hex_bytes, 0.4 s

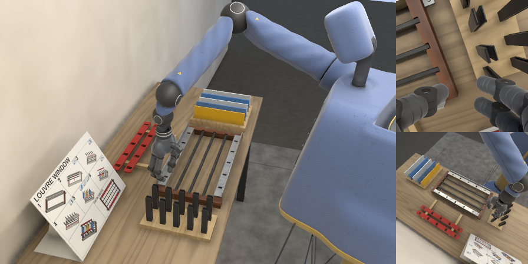R -100 1043 1277, 1 100 1, -62 2 -78, 34, tips 0 -29 177, 15 28 178, -15 27 178. Base. Camera 1213, 2 55 83, 100 -3 0

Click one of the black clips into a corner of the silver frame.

7CEA877CA7E17E56DAC7B800800800800800800800800800800800800
